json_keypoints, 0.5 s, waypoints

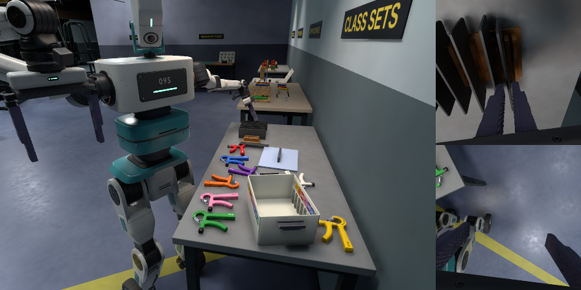R 291 -369 386, 0 0 -100, 0 -100 0, 128. L -50 851 91, 37 24 -90, -56 83 0, 13. Base. Camera 889 -494 606, -64 65 -40, 72 70 -1
{"right": {"points": [290.9, -369.2, 506.1, 291.0, -295.2, 386.1, 290.9, -443.2, 386.1]}, "left": {"points": [-94.1, 822.4, 198.6, -59.2, 865.0, 90.7, -40.9, 837.6, 90.8]}, "base": [0.0, 0.0, 0.000]}

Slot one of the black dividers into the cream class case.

{"right": {"points": [290.9, -369.1, 506.1, 291.1, -295.1, 386.1, 290.9, -443.1, 386.1]}, "left": {"points": [-82.3, 830.1, 172.9, -48.4, 872.7, 64.7, -30.0, 845.3, 64.7]}, "base": [-0.1, 0.0, 0.000]}
